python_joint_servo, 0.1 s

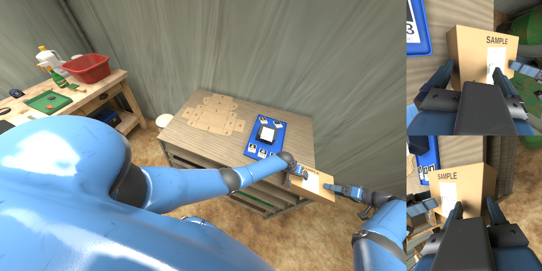R joints 36 46 37 39 -91 -47, 622 -436 873, 27 58 -77, 23 -81 -53, 58. L joints -37 42 43 19 -50 25, 616 -262 875, 32 -55 -77, -17 -84 52, 94. Torso joints 687. Base. Head 30 51. Camera 96 37 1607, 54 31 -78, 49 -87 0
right.servo_j([0.628, 0.796, 0.639, 0.681, -1.584, -0.818])
right.gripper.move(0.058)
left.servo_j([-0.651, 0.739, 0.759, 0.323, -0.877, 0.443])
left.gripper.move(0.094)
torso.move(0.687)
base.move(0.000, 0.000, 0.000)
head.move(0.515, 0.898)

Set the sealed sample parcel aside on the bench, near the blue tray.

right.servo_j([0.622, 0.793, 0.637, 0.681, -1.582, -0.823])
right.gripper.move(0.094)
left.servo_j([-0.651, 0.742, 0.745, 0.343, -0.860, 0.430])
